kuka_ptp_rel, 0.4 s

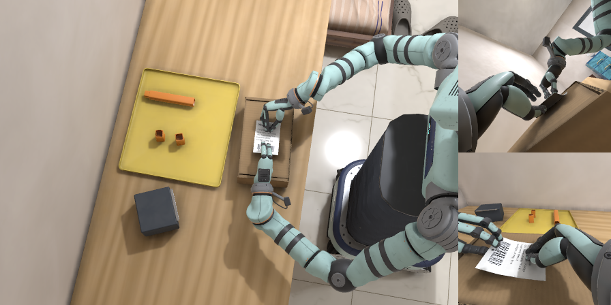R joints 36 28 -32 108 42 -68 97, 541 -37 871, 14 70 -70, 98 -19 0, 0, tips 12 32 104, 18 39 105, 4 39 103. L joints 46 37 -44 74 -39 56 60, 535 36 885, 14 -84 -53, -8 52 -85, 18, tips 12 -22 104, 18 -52 105, 3 -53 105. Torso joints 221. Base. Camera 517 577 2567, 7 -29 -95, -98 -18 -2

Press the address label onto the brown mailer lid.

R: PTP_REL {A1 0.00, A2 -0.04, A3 -0.02, A4 0.07, A5 -0.05, A6 -0.09, A7 0.06}
L: PTP_REL {A1 -0.36, A2 0.73, A3 0.23, A4 0.49, A5 0.12, A6 0.38, A7 -0.07}
L: GRIP(20.5)
